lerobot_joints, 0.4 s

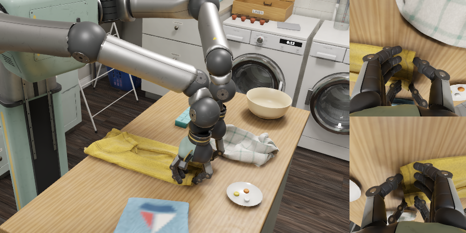R joints 99 -20 -142 39 -55 55 -39, 624 62 19, -14 5 -99, -94 -32 12, 23, tips 0 -20 143, 23 20 146, 0 21 146, -23 20 146. L joints 101 27 -117 80 -68 21 -17, 588 167 19, -10 -12 -99, 94 31 -13, 23, tips 0 20 143, 23 -21 146, 0 -21 146, -23 -20 146. Torso joints 742. Base. Camera 1120 -639 708, -55 67 -50, 75 65 6
{"right_j1.pos": 99.2, "right_j2.pos": -20.0, "right_j3.pos": -142.4, "right_j4.pos": 38.9, "right_j5.pos": -54.9, "right_j6.pos": 55.1, "right_j7.pos": -38.6, "right_grip.pos": 18, "right_thumb_x.pos": 0.0, "right_thumb_y.pos": -19.7, "right_thumb_z.pos": 142.9, "right_index_x.pos": 23.0, "right_index_y.pos": 20.4, "right_index_z.pos": 145.7, "right_middle_x.pos": 0.0, "right_middle_y.pos": 20.8, "right_middle_z.pos": 145.5, "right_ring_x.pos": -23.0, "right_ring_y.pos": 20.3, "right_ring_z.pos": 145.7, "left_j1.pos": 100.7, "left_j2.pos": 26.5, "left_j3.pos": -116.5, "left_j4.pos": 79.9, "left_j5.pos": -67.8, "left_j6.pos": 21.4, "left_j7.pos": -17.3, "left_grip.pos": 18, "left_thumb_x.pos": 0.0, "left_thumb_y.pos": 19.9, "left_thumb_z.pos": 143.0, "left_index_x.pos": 23.0, "left_index_y.pos": -20.6, "left_index_z.pos": 145.6, "left_middle_x.pos": 0.0, "left_middle_y.pos": -20.6, "left_middle_z.pos": 145.7, "left_ring_x.pos": -23.0, "left_ring_y.pos": -19.9, "left_ring_z.pos": 145.9, "t1.pos": 741.7, "forward.pos": 0.0, "left.pos": 0.0, "turn_left.pos": 0.0}

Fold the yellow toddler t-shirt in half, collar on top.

{"right_j1.pos": 99.6, "right_j2.pos": -19.0, "right_j3.pos": -140.8, "right_j4.pos": 40.9, "right_j5.pos": -55.5, "right_j6.pos": 53.5, "right_j7.pos": -38.6, "right_grip.pos": 11, "right_thumb_x.pos": 0.0, "right_thumb_y.pos": -13.9, "right_thumb_z.pos": 142.7, "right_index_x.pos": 23.0, "right_index_y.pos": 16.2, "right_index_z.pos": 145.3, "right_middle_x.pos": 0.0, "right_middle_y.pos": 17.9, "right_middle_z.pos": 145.5, "right_ring_x.pos": -23.0, "right_ring_y.pos": 15.7, "right_ring_z.pos": 145.7, "left_j1.pos": 100.3, "left_j2.pos": 26.7, "left_j3.pos": -116.4, "left_j4.pos": 80.4, "left_j5.pos": -67.8, "left_j6.pos": 21.5, "left_j7.pos": -17.1, "left_grip.pos": 11, "left_thumb_x.pos": 0.0, "left_thumb_y.pos": 14.0, "left_thumb_z.pos": 142.3, "left_index_x.pos": 23.0, "left_index_y.pos": -17.0, "left_index_z.pos": 145.5, "left_middle_x.pos": 0.0, "left_middle_y.pos": -17.8, "left_middle_z.pos": 145.6, "left_ring_x.pos": -23.0, "left_ring_y.pos": -15.7, "left_ring_z.pos": 145.6, "t1.pos": 741.5, "forward.pos": -0.1, "left.pos": 0.0, "turn_left.pos": 0.0}
